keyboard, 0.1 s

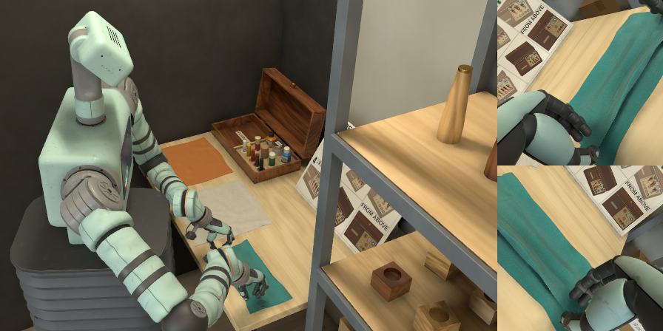R 12 1181 1029, -4 100 -3, 86 5 51, 16, tips 13 25 104, 18 53 105, 3 55 105. L -79 1180 1208, -4 100 -1, -97 -4 -25, 14, tips 13 -25 103, 17 -50 104, 3 -54 104. Base. Camera 1218, 0 59 81, 100 0 0

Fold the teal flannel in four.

R> a2 f1 s4 e1 l1 x14 thumb 0 9 -2 index -1 -6 -2 middle 0 -3 -1 L> a5 w1 q1 l1 x1 thumb -2 10 2 index 0 -8 1 middle 0 -2 0
